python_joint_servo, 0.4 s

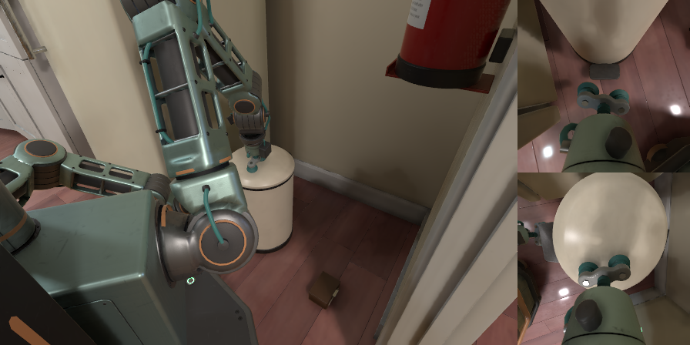R joints 149 -6 -31 130 -20 -9 121, 448 -378 352, 24 -9 -96, 66 -72 24, 0. L joints 87 -14 62 90 36 21 108, 409 -219 138, 22 -48 -85, -97 -21 -13, 40. Torso joints 20. Camera -238 -254 869, 77 -14 -62, -23 -97 -5
right.servo_j([2.599, -0.104, -0.537, 2.261, -0.356, -0.151, 2.110])
right.gripper.move(0.000)
left.servo_j([1.523, -0.246, 1.080, 1.566, 0.627, 0.373, 1.886])
left.gripper.move(0.040)
torso.move(0.020)

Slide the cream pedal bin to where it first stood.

right.servo_j([2.563, -0.091, -0.528, 2.253, -0.351, -0.118, 2.112])
left.servo_j([1.522, -0.247, 1.080, 1.564, 0.627, 0.372, 1.885])
